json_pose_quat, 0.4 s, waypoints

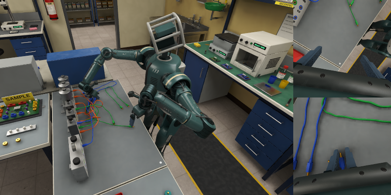R 477 -303 19, -40 -31 -86, -61 79 0, 18. L 332 316 292, 9 -24 -97, -93 -36 1, 110. Base. Camera 576 900 940, -34 -71 -62, -91 41 3
{"right": {"position": [0.477, -0.303, 0.019], "rotation": [0.247, 0.310, -0.914, 0.086], "gripper": 0.018}, "left": {"position": [0.332, 0.316, 0.292], "rotation": [0.077, 0.816, -0.562, 0.106], "gripper": 0.110}, "base": [0.000, 0.000, 0.000]}

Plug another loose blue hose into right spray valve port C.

{"right": {"position": [0.473, -0.309, 0.019], "rotation": [0.247, 0.311, -0.913, 0.086], "gripper": 0.000}}
